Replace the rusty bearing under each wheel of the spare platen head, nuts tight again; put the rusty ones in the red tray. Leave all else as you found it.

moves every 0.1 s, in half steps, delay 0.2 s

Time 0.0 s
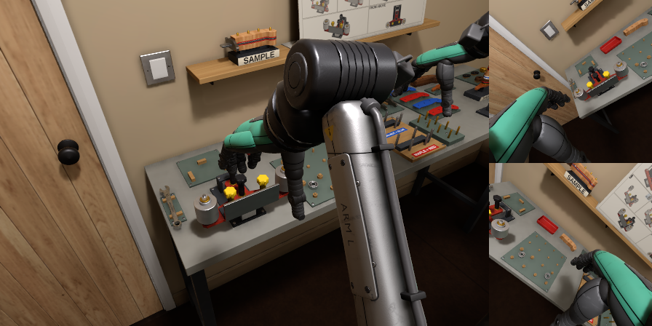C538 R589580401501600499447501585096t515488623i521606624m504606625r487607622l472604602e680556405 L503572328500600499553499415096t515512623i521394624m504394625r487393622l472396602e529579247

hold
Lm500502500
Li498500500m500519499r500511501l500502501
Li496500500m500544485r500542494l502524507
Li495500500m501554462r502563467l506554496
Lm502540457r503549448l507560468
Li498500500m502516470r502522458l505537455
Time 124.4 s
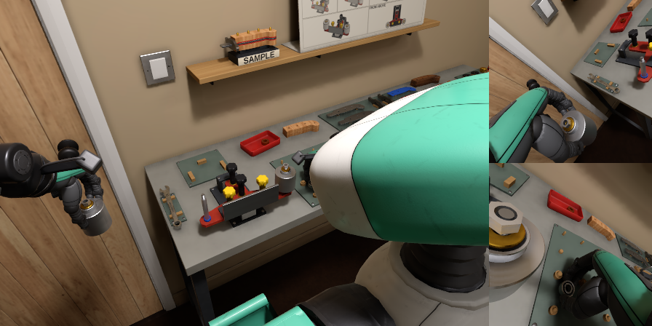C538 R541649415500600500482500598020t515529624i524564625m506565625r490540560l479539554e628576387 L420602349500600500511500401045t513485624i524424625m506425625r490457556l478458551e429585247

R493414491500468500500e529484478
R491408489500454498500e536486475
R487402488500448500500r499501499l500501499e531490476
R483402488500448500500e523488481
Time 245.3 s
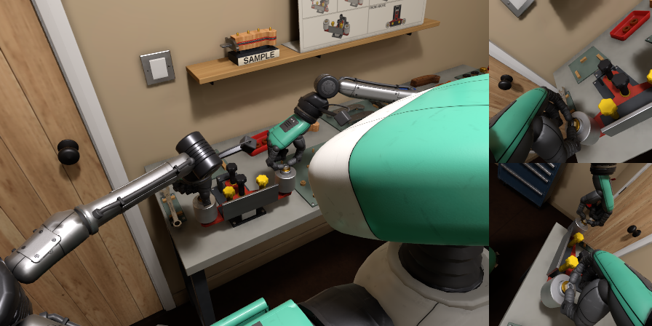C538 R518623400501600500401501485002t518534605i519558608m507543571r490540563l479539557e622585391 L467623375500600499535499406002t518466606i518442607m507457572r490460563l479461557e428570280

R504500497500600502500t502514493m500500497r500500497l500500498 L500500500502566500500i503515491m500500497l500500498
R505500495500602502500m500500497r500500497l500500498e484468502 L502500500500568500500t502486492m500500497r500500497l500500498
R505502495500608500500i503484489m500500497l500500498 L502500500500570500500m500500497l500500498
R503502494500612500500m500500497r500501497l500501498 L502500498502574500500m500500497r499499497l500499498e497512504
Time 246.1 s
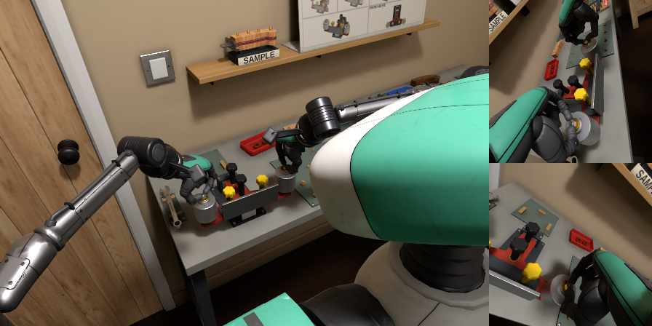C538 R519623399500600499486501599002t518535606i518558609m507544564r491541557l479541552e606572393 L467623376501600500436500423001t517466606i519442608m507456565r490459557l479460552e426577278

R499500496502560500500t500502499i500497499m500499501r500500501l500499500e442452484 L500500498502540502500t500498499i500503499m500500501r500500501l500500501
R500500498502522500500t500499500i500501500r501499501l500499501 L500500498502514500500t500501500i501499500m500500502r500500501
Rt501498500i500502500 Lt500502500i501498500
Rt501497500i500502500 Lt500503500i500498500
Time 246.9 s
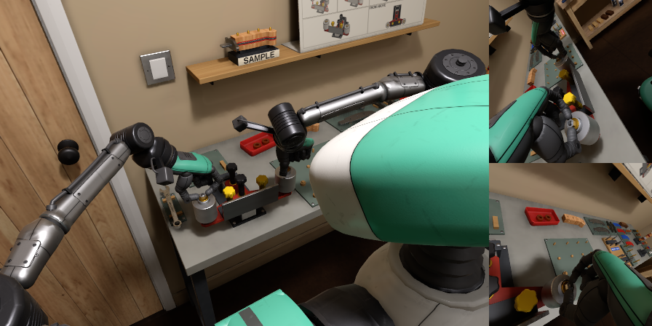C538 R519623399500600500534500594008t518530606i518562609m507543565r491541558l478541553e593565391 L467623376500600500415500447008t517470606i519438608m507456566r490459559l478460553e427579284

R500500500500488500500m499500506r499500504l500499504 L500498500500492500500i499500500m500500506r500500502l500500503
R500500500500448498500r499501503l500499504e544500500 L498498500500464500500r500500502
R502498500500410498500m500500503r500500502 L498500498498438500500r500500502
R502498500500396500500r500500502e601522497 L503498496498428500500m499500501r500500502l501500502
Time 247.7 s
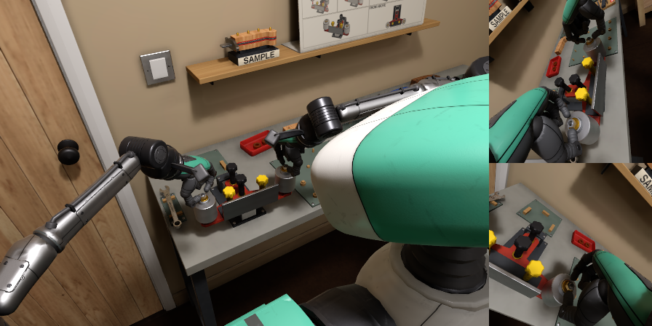C538 R519623399502600499452501588010t518529606i518565608m506543574r490540566l479539559e613569390 L467623375500600500458500409010t517471606i517435608m506457574r490459564l479460559e426576276

R498498502500400502500 L498498500500432500500e507474509
R498498502500402502500 L500498498500432500500
R498498502500402502500 L500498498500432500500
R498500502498400500500e472524516 L500502498498432498500
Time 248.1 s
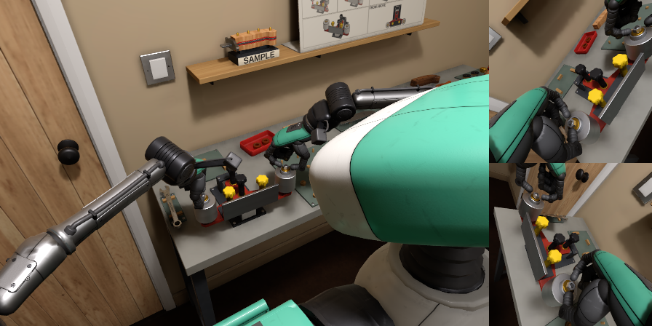C538 R519623399502600500403502523010t518529606i518565608m506543574r490540566l479539559e625578388 L467623375500600500514500401010t517471606i517435608m506457574r490459565l478461560e428571276

R496500501498396500500 L500500500498430498500e520464549
R494498499500392500500 L502500500500428500500
R496498497500392500500t500502500i500498500 L502498500500426502500t500499500i500502500
R498500498500392500500t500505500i500495500e407512520 L502500498498426500500t500495500i500505500e534470565
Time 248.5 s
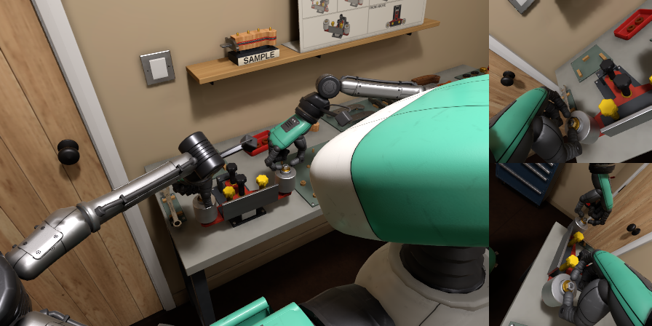C538 R518623400501600500409501458010t518529606i518565608m506543574r490540566l479539559e620581391 L467623375501600500556500417010t517471606i517435608m506457574r490459565l478461560e430566283

R498500498500396500500 L502500498498428500500
R498500498500428500500i501495500 L502500498500452500500i501505500
Ri501495500 Li501505500
Rt500496500i501495500 L500498498500500500500t500502500i501505500
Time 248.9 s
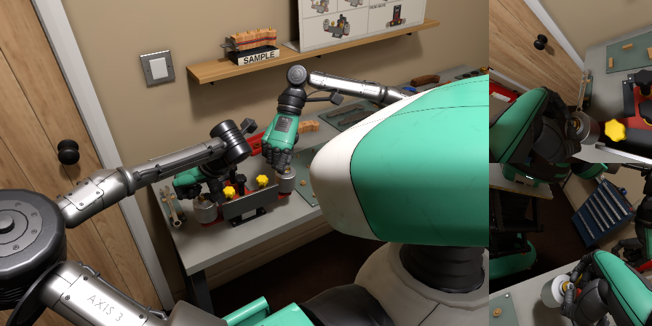C538 R517623399500600500463500407004t518533606i518561608m507543574r490540566l479539559e602585396 L467623375500600500590500456004t517467606i518439608m506457574r490459565l478461560e437560296

R502498498500508498500t500501498i500497498r500500499 L500498498498506500500t500501500i500501499
R502500502500542498500t501508496i501492495m500500497r500500497l500500498e537492497 L500500500498528500500t501495497i501506496m500500499r500500499l501500498
R503500504502584500500t502514493i503488492 L502500502500556500500t501488494i502511492m501500497r500500497
R504500503502610500500i503487492m500500497r500500497l501500497 L502498500502572500500t502487493i503513492l501499497
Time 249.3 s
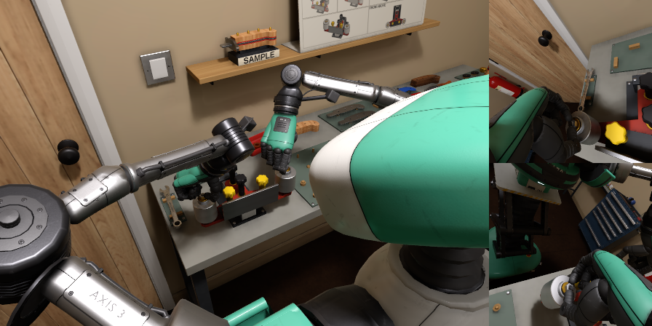C538 R517623399501600500457500410002t518533605i518558608m507543573r490540565l479539559e601584396 L467623375500600499587500451002t517467606i519442607m506457574r490459565l478461559e436560296

R506500503500616502500t501515493i503485491m500500497r500500497e598484477 L500500500502576500500t502487493m500500497r500500497e471528433
R506500501500610502500m500500497r500500497l501500498 L500500500500572500500t502485492i503515491m500500497r500500497l501500498
R506502501500604502500t501514493m500500497r500500497l500500498 L500500500500568500500m500500497l500500498
R506502499500600502500i503484490m500500497r500500497l500500498 L500500500500566500500m500500497r500500497l500500498
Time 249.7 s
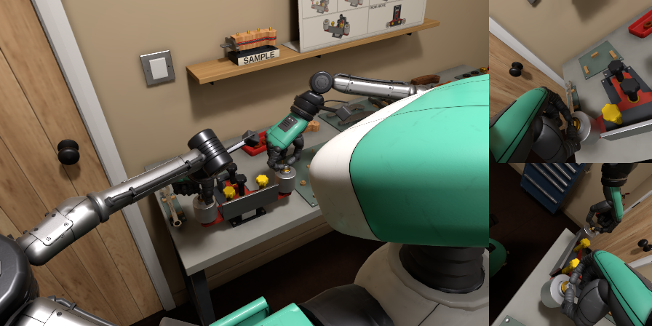C538 R518623400501600500409501459001t518535606i519558608m507543570r490540562l479539556e616582393 L467623375500600500556500417001t518466606i518442608m506457570r490459562l479460556e431564286

R504502497500598502500e524470483 L502500500502564500500
R504504497500598502500m500500497r500501498l500501498 L502500500502564500500t502486492m500500497r500499497l500499498
R504504497500600502500 L502500500500566500500
R504504497500604500500e457460506 L502500500500568498500
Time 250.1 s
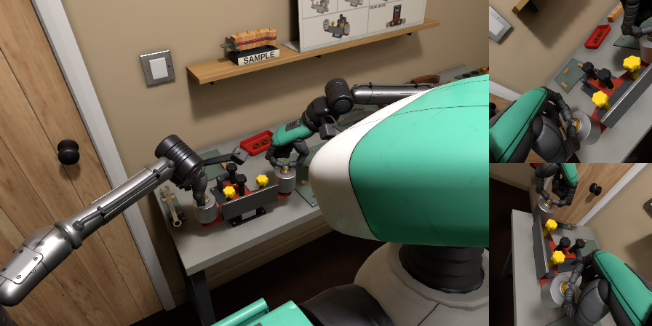C538 R518623400501600499408501540001t517535606i518558609m507543566r490540559l479540553e625575388 L467623375500600500504500400001t517466606i519442608m507457566r490459559l479460554e427572276

R504504497500608500500m500501498r500501499l500501499 L502500500500570498500m500499498r500499498l500499498
R503504494502608500500t501511494i503487492m500501499 L502500498502570500500t502488494i502513493r500499499e499510510
R503502496502574500500t500504498i501495497 L502500498502548500500t500496498i500505498m500500501l501500500
R503502496502532500500t500499500i500501500m500499501r500499501l500499501 L500500498500520500500t500501500i501500500r500501501l500501501
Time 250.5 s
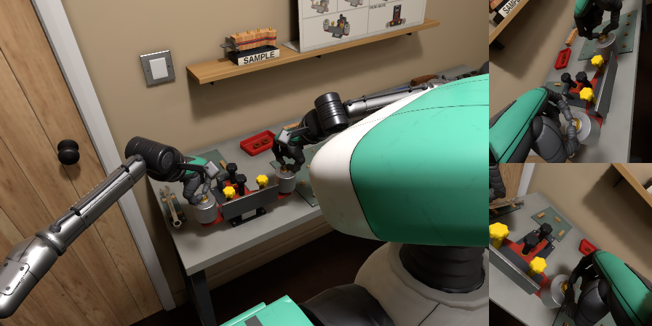C538 R519623400500600499454501589002t518535606i518558609m507544563r490541557l478541552e618569389 L467623376500600500461500408001t517465606i519442608m507456564r490458556l478459552e426575275

Li501499500m500501501
R502502498t500497500i500502500 Lt500503500i501498500l500500501
Rt500497500i500503500 Lt500503500i500498499
Rt500495501i499506500m500500501 Lt500505501i500494500m500500501r500500501
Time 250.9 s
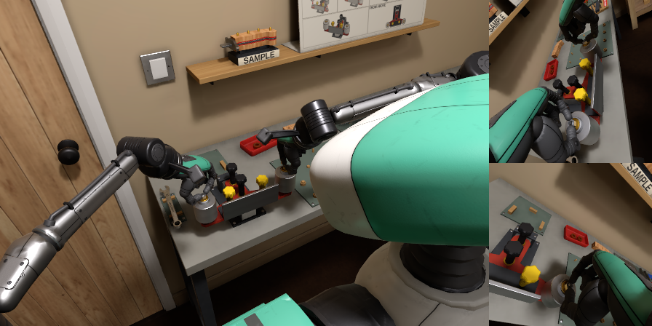C538 R519623399500600500476500597002t517534606i518560608m507543564r491540558l478540553e609566390 L467623376500600500447500415002t517466606i519441608m507457565r490459557l478459552e426576276

Rt500497501m500500505r500500502l501499503 Lt500503500i499494499m500500505r500500503l500500502
Ri499503499m500500506r500501505l501499504 Li499496500m500500506r500501503
Ri500500499m500500506l500500503 Li499499500m500500506l501502504
Rm500501505r500499503l500500502 L500498502i499501500m500500505r499499504
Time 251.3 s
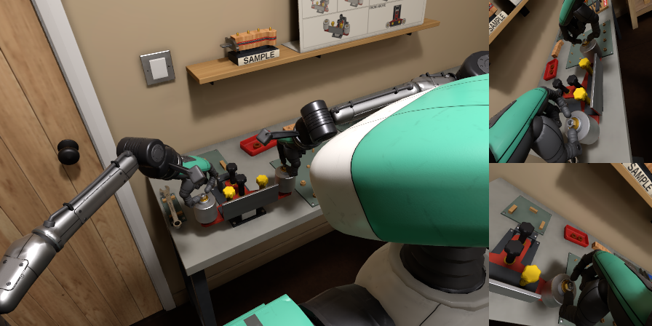C538 R519623399500600500476500597010t517530606i517566608m507543569r491540561l479539555e609566390 L467623375500600500447500415010t517471606i518434608m507457569r491459560l478459554e426576276

Rr499500502l500500502 Lr499499504l501501503
Rr499500502 Lr500500504l500500502
Rr500500502l500500502 Lr500500502l500500502
Rm499500501r500500502 Lr500500502
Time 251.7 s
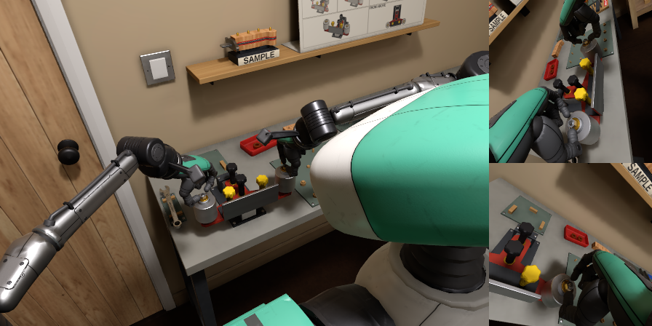C538 R519623399500600500476500597010t517529606i517565608m507544573r490540564l478539558e609566390 L467623376500600500447500415010t517471606i518435608m507457574r490459564l479461558e426576276

R500500500500478500500 L502500500500490500500r500500501
R498500502498432498500m500500501e559524494 L500500498500466500500
R500500502498398498500 L500498498500448500500
R500498502500392500500e570538487 L502498498500446500500
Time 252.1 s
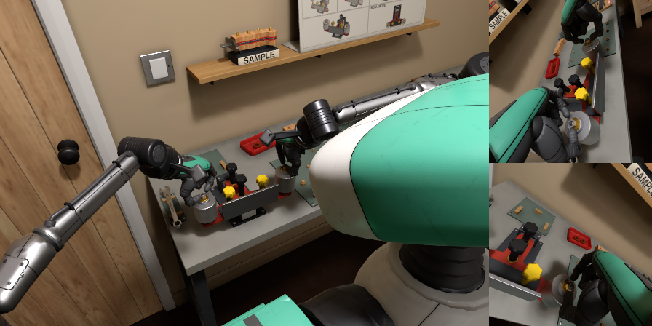C538 R519623399501600500463500593010t517529606i517565608m506544574r490540566l478539559e611567390 L467623376500600500453500412010t517471606i518435608m507457574r490459566l479461559e426576276

R500496502502396502500 L502498498500448500500
R498498502500400502500 L500500498500448500500
R496500501500404502500 L498500498500450500500
R496498501500402500500e484542516 L500500500498450500500e508474517
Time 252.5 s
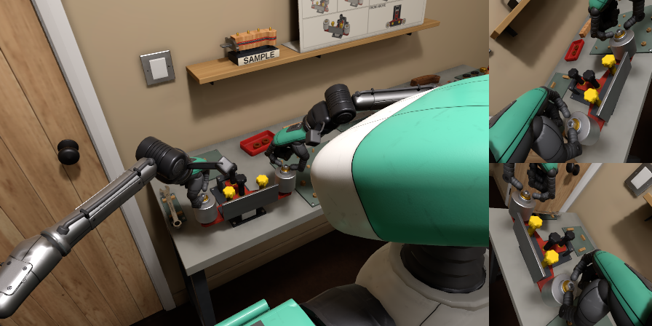C538 R519623399502600500405501532010t517529606i517565608m506544574r490540566l478539559e625576388 L467623375500600500495500400010t517471606i518435608m507457574r490459566l479461559e427573274

R498498502498396500500e458552525 L500500500498448500500
R498500500498390500500t500505500i500495500 L500500500500444500500t500495500i500505500
R498502498500384500500 L502500498500442500500
R496500497500404500500i501495500 L502498498500452500500i500505500
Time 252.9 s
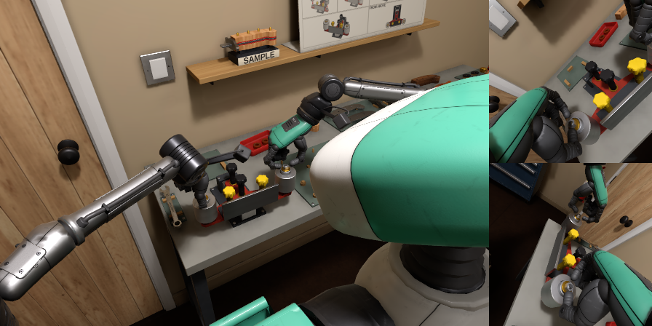C538 R518623400501600500409501458009t517530606i518564608m506544574r490540566l478539559e618585392 L467623375500600500533500406008t517470606i518436608m507457574r490459566l479461559e429567279

R496500497500450500500i501495500 Li501505500
R500500498500488500500t500501500i501495500 Lt500499500i501505500
R502498498500502500500t500496500i500495500 L500500498500502500500t500503500i501505500
R502500500500524500500t500503497i500496497m500500499r500500499 L500500498498522500500t500498499i500504498r500500499
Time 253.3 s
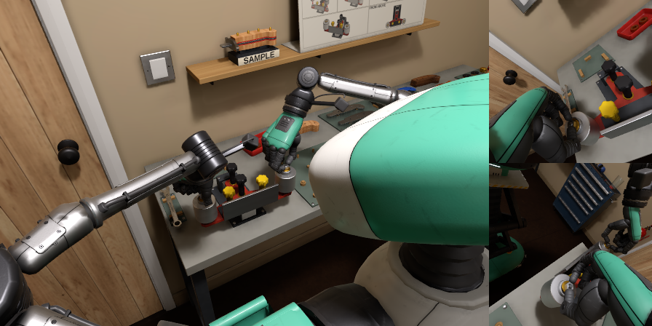C538 R518623399500600500435500424002t517534607i519558608m506544574r490540566l478539559e608588395 L467623375500600500553500415002t517466606i519442608m507457574r490459566l479461559e431565284

R502500502500562498500t501509495i502491494m500500497r500500497l501500497e554486487 L500502500498560500500m500499498r500500498l500500499
R504500503502592500500t502515493i503487491 L502502500500588500500t501496498i501504497m500500498r500500498l500499498
R504498501502602502500t502513493m500500497r500500497 L502500498502596500500t501496498i501505497m500500497r500500498
R504500501500602502500t502515493i503484491m500500497r500500497l501501498 L502500500502596500500t501496498i501506497r500500498l501499498e491528477
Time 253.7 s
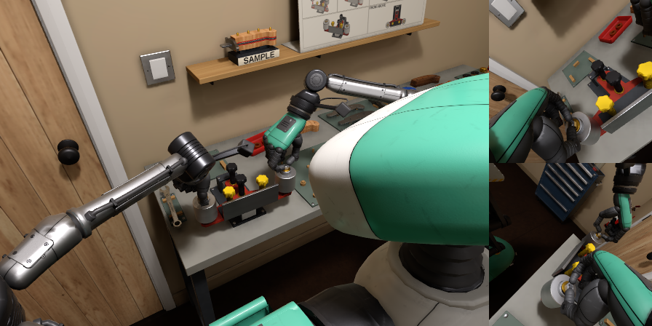C538 R518623400501600500416501446002t518534606i519558608m507544572r490540564l479539558e613586394 L467623375500600499527499404002t517467606i518443608m507456573r490459565l478461559e429567280

R504500499500602502500m500500497l501501498 L500502500502594498500i501507497m500500498r500500498
R504500497500602502500i503484490m500500497r500500497l500500498 L500502500502594498500t501495498i502508496m500500498r500500498l500500498
R504502497500600502500m500500497l500500498e501466494 L500500500502594500500
R503502496500600502500i503484489m500500497r500501497l500500498 L502500500502596500500t501494497i502509495m500499498r500499498
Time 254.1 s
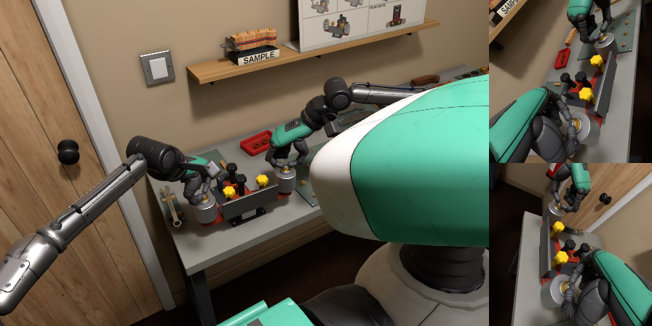C538 R518623400501600500404501527001t518535606i519558609m507544568r490540561l479540555e625581389 L467623376500600499451499413001t518466606i518442608m507457570r490459562l479460556e427575276

R503502494500602500500 L502500500500598498500
R501502494500606500500m500500497r500501498l500501498 L502500500500598498500t501492496i501510494m500500498l501500499e514512577
R501502494500606500500 L500500500500598500500
R501502494500606500500e402468511 L500500498502598500500t501490496i501511494m500500499r500500499l500499499e529504587
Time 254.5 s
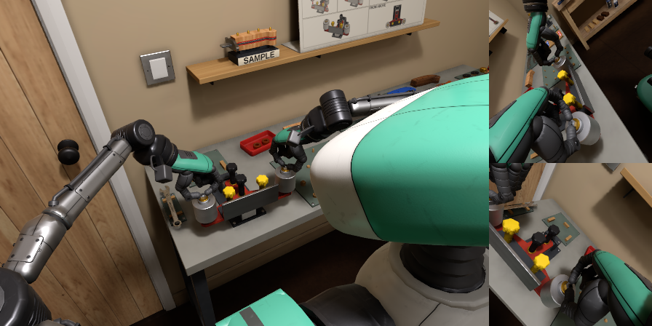C538 R519623400501600499449501586001t518535606i519558609m507544565r490541558l479540552e616574391 L468623376500600499406500466002t518466606i519442608m507456568r490458560l478460555e428579290

R499502494500606500500m500501499r500501499l500501499 L500502500502598500500
R499502494500596500500t501510495i502488493e406462493 L500502500500590500500t501493496i502509495e539498574
R499502496500558498500t500503498i500496498m500500501e441462488 L500502500500556500500t500498499i500503499l501501500
R496502497502522498500t500499500i499501500m500499501r500499501l500499501 Lt500501500i500499500r500500501
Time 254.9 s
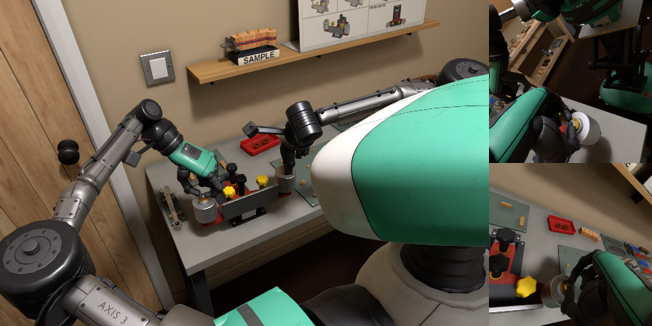C538 R519623399500600499514501599002t518535606i519558609m507545563r490542557l478542551e601570393 L468623376500600500404500528001t518466606i518442608m507456567r490458559l478459554e433580303

Rt500498500i498502500e493486495 Lt500502500i500498500
Rt500497501i499502500 L498500500500500502500t500503500i500497500
R500500498t500497501i499502500 Lt500503500i500497500
Rt500495500i499507499m500500502r500500502l501500501 Lt500504500i499494500m500500502r500500501l500500501
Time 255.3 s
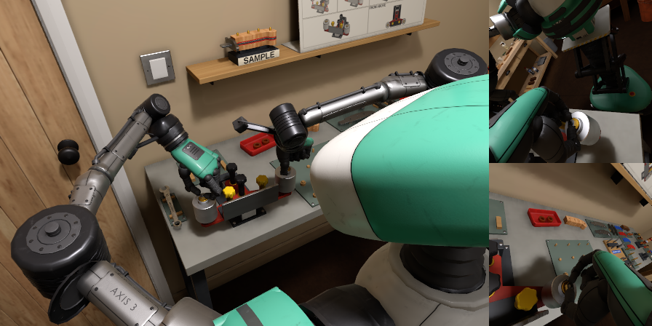C538 R519623399500600500531499595004t517533606i519560609m507544564r490541557l478541552e594564391 L468623376500600500410500544005t518468606i518440608m507456567r490459560l479460554e436579309

Rt500497500m500499506r500498503l501499504 Lt500502500m500501505r500501503l500500502
Ri499503499m500500506r500499505l500499503 L500500500m500500505r500502503l500501503
R500498500500490500500m500500506l501498503 L500500500500490500500i500500499m500500504r500501503
R500500502500452500500i500499500m500500504l501499503 L500500500500450500500m499500503l500501502
